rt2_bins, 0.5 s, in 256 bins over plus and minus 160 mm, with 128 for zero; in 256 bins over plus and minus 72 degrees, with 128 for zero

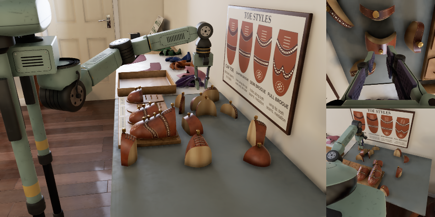R 813 216 916, 0 0 -100, -97 24 0, 26. Base. Camera 309 -907 1312, 25 89 -39, 96 -28 -1

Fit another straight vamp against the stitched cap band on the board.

0 129 129 118 128 128 128 200 128 128 128
